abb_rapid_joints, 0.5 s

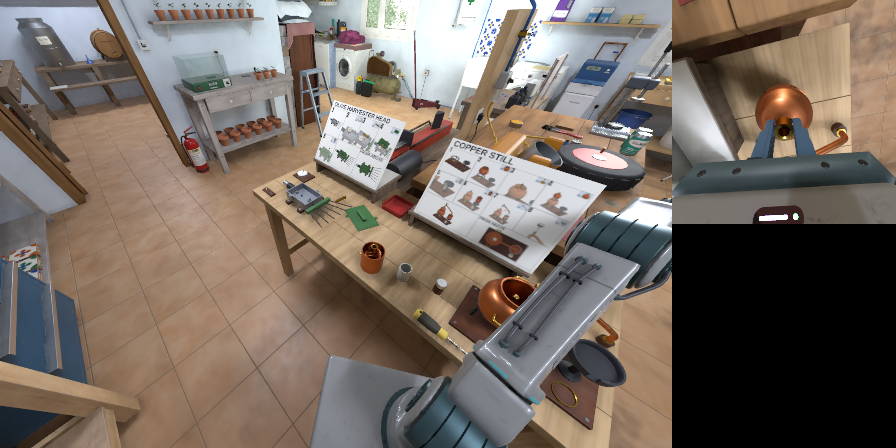R joints 39 54 -19 56 16 72 -13, 517 -491 123, 0 0 -100, -66 -75 0, 23. Torso joints 455. Base. Camera 4 166 690, 70 15 -70, 21 -98 0
MoveAbsJ [38.6,54.0,-18.6,55.9,15.6,72.0,-13.5], vmax, fine, tool0;
g_MoveTo 23.5;
Set_torso [455.0];
Set_base [0.0,0.0,0.0];

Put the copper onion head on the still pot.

MoveAbsJ [36.8,44.0,-19.5,57.1,13.4,80.7,-12.0], vmax, fine, tool0;
g_MoveTo 0.0;
